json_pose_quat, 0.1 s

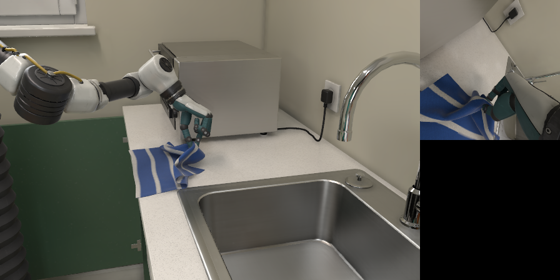R 368 -627 973, -21 -15 -97, 65 -76 -2, 0, tips 14 29 124, 18 43 123, 6 45 63, -10 43 56, -22 42 51. Camera -503 -1185 1377, 80 48 -35, 51 -86 0
{"arm": {"position": [0.368, -0.627, 0.973], "rotation": [0.035, 0.928, 0.347, -0.127], "gripper": 0.000, "thumb": [0.014, 0.029, 0.124], "index": [0.018, 0.043, 0.123], "middle": [0.006, 0.045, 0.063], "ring": [-0.010, 0.043, 0.056], "little": [-0.022, 0.042, 0.051]}}

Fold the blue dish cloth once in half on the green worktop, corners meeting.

{"arm": {"position": [0.381, -0.640, 0.963], "rotation": [0.025, 0.931, 0.354, -0.091], "thumb": [0.016, 0.040, 0.121], "index": [0.020, 0.034, 0.119]}}
